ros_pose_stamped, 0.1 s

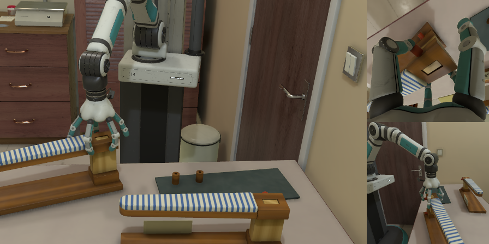R 668 -56 956, -3 3 -100, 91 41 -1, 92, tips 0 -55 147, 89 -29 145, 29 42 147, -32 46 147, -89 -29 145. Base. Camera 1856 264 1629, -90 -5 -44, -9 99 6
pose: {position: {x: 0.6679, y: -0.0560, z: 0.9559}, orientation: {x: -0.544, y: -0.838, z: -0.006, w: 0.022}}
gripper: {position: 0.0916}
thumb: {thumb_x: 0.0000, thumb_y: -0.0545, thumb_z: 0.1466}
index: {index_x: 0.0892, index_y: -0.0289, index_z: 0.1454}
middle: {middle_x: 0.0287, middle_y: 0.0417, middle_z: 0.1469}
ring: {ring_x: -0.0323, ring_y: 0.0460, ring_z: 0.1471}
little: {little_x: -0.0886, little_y: -0.0289, little_z: 0.1451}
base: {forward: 0.0000, left: 0.0000, turn_left: 0.000}

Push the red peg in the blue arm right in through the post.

pose: {position: {x: 0.6662, y: -0.0537, z: 0.9560}, orientation: {x: -0.545, y: -0.839, z: -0.002, w: 0.011}}
gripper: {position: 0.0768}
thumb: {thumb_x: 0.0000, thumb_y: -0.0302, thumb_z: 0.1403}
index: {index_x: 0.0883, index_y: -0.0287, index_z: 0.1455}
middle: {middle_x: 0.0182, middle_y: 0.0266, middle_z: 0.1429}
ring: {ring_x: -0.0182, ring_y: 0.0222, ring_z: 0.1404}
little: {little_x: -0.0885, little_y: -0.0288, little_z: 0.1451}
